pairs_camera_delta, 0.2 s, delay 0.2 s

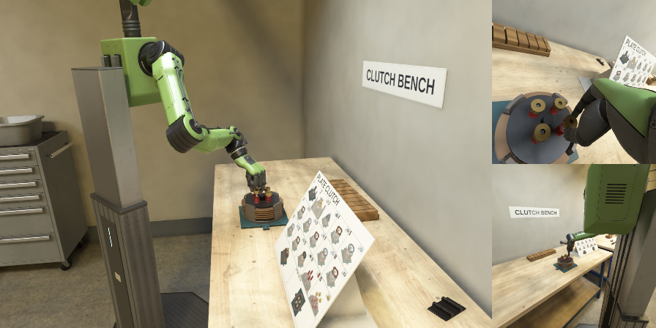R 39 97 1341, 5 94 32, 78 17 -61, 10, tips 16 29 124, 15 65 126, 6 43 66, -10 42 59. Base. Camera 646, -5 -95 -32

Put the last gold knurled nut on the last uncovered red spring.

position x=+0 y=+2 z=+0 rotation rx=+0.1 ry=+1.8 rz=+0.6 grip=-10 thumb thumb_x=+0 thumb_y=+5 thumb_z=-1 index index_x=+0 index_y=-6 index_z=-1 middle middle_x=+0 middle_y=+0 middle_z=+0 ring ring_x=+0 ring_y=+0 ring_z=+0 | base forward=+0 left=+0 turn_left=+0.0
